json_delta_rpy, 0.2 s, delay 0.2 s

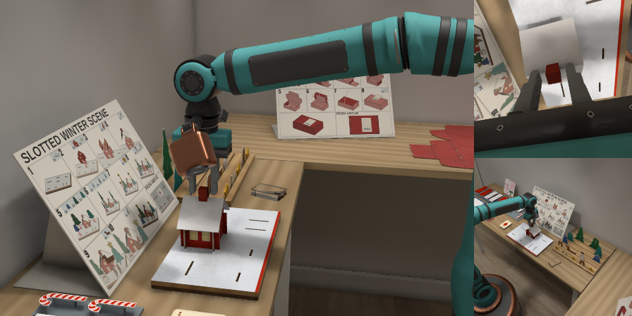R 594 74 139, 0 0 -100, -97 -25 0, 34. Base. Camera 104 933 548, 41 -85 -33, -90 -43 0

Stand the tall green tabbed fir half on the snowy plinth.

{"arm": {"position": {"x": 26.1, "y": -35.4, "z": 15.3}}}
